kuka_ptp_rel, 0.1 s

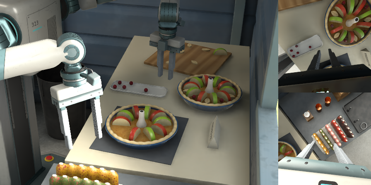R joints 117 66 -103 105 -86 95 -112, 577 -454 219, 15 -9 -99, -50 -87 0, 80. L joints 102 38 -98 110 -81 86 -26, 565 169 118, 0 0 -100, 99 -11 0, 34. Torso joints 634. Base. Camera 1140 -1304 958, -37 78 -51, 90 43 1

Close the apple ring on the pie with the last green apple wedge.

L: PTP_REL {A1 0.06, A2 1.85, A3 -0.15, A4 -0.63, A5 -0.11, A6 0.36, A7 2.08}
